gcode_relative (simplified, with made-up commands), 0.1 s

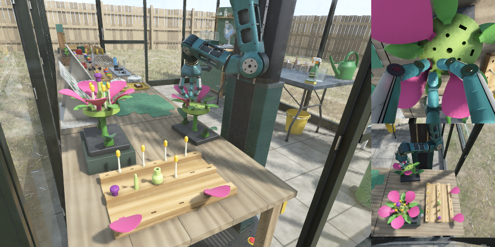R 92 -183 192, 0 0 -100, 66 75 0, 16, tips 0 -15 153, 14 8 153, -15 9 153. Base. Camera 697 649 509, -53 -74 -41, -83 56 4

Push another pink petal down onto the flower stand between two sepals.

G91 G1 X0.3 Y-0.9 Z0.2 A0.0 B0.0 C0.0 S6.0
M100 (thumb) 0.0 1.3 0.1
M100 (index) -2.3 -1.3 -0.2
